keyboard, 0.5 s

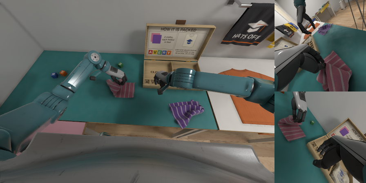R 122 495 322, -1 100 0, -30 0 96, 31, tips 15 24 125, 22 70 125, 4 70 125. L -107 553 380, 7 100 -1, -100 7 3, 0, tips 16 -43 122, 21 -56 125, 4 -54 123. Base. Head 3 60. Camera 1418, 0 87 50, 100 0 0

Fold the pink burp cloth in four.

R> x1 L> d28 f19 s2
